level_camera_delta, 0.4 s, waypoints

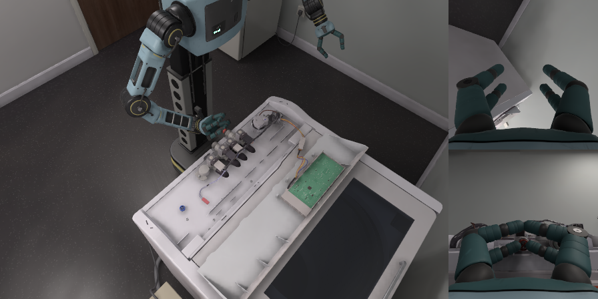R 12 886 669, 54 -67 -51, -69 0 -73, 0, tips 19 -6 108, 19 8 108, -19 12 110, -19 -11 110. L 522 885 1108, 51 65 -57, 81 -58 7, 60, tips 19 38 131, 19 -38 131, -19 -38 131, -19 38 131. Camera 1902, 2 84 54, 100 -2 0

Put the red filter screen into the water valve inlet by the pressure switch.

R503499499500500500500t500500499i500499499m500496498r500504498 L500500500500500500501t500500500i500500500m500500500r500500500
